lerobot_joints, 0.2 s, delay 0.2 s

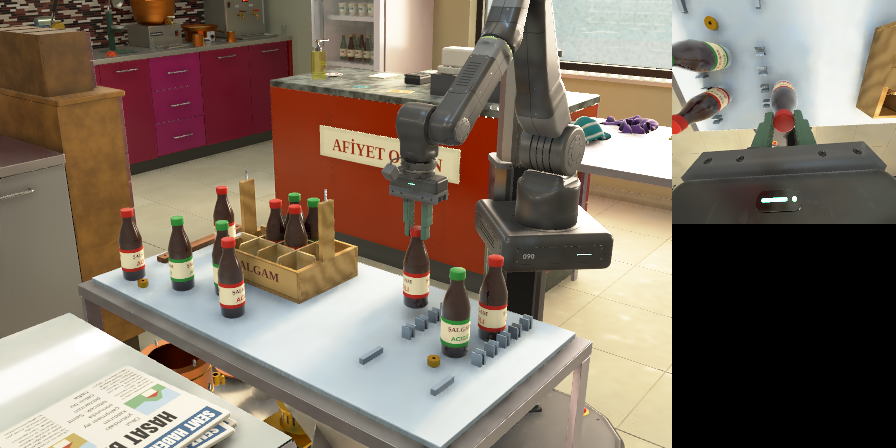R joints 46 32 99 0 50 -3, 311 -352 197, 0 0 -100, -67 -74 0, 27. Torso joints 499. Base. Camera 1703 -574 724, -94 4 -34, 5 100 -2
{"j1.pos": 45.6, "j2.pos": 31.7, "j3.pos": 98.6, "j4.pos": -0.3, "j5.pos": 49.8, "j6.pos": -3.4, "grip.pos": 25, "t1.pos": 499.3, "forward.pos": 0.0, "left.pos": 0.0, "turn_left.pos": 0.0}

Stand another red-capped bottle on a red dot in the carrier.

{"j1.pos": 51.4, "j2.pos": 24.0, "j3.pos": 97.5, "j4.pos": -0.2, "j5.pos": 58.5, "j6.pos": -8.8, "grip.pos": 16, "t1.pos": 499.3, "forward.pos": -0.1, "left.pos": 0.0, "turn_left.pos": 0.0}
